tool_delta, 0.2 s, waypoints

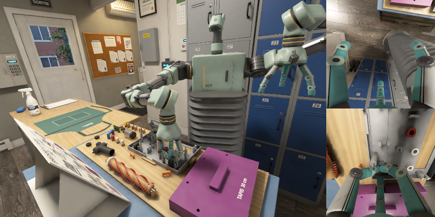R 2 385 503, 1 100 -2, 94 -1 33, 10, tips 0 -9 145, 6 2 146, -20 11 146. L 451 158 569, 0 100 0, -100 0 4, 142, tips 0 82 147, 71 -41 147, -71 -41 147. Base. Camera 445, -2 34 94, 100 7 0

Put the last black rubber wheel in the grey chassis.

R500500505500500500490t500504498i492498496m510495496 L500500500 B500500500
